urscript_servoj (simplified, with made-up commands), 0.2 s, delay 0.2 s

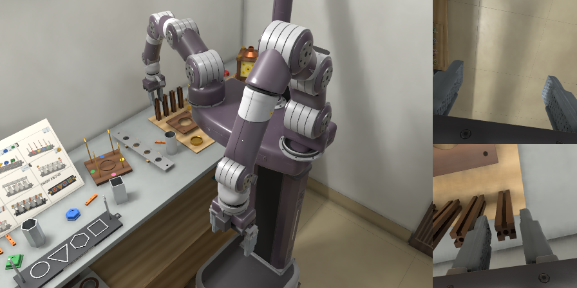R joints 107 68 18 60 0 34 -13, -79 -655 122, 0 0 -100, 100 -7 0, 36. L joints 4 16 20 115 0 29 -4, 387 208 333, 0 0 -100, 0 100 0, 94. Torso joints 895. Base. Camera 817 556 1108, -56 -52 -65, -67 74 -1
right: servoj([1.8626, 1.1847, 0.3184, 1.0557, 0.0083, 0.5848, -0.2327])
right: rq_move(157)
left: servoj([0.0638, 0.2875, 0.3526, 2.0008, -0.0009, 0.5016, -0.0629])
left: rq_move(0)
set_torso([0.895])
set_base([0.000, 0.000, 0.0000])

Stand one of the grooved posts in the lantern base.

right: servoj([1.8630, 1.1858, 0.3176, 1.0544, 0.0077, 0.5868, -0.2327])
right: rq_move(255)
set_base([0.000, 0.000, -0.0001])
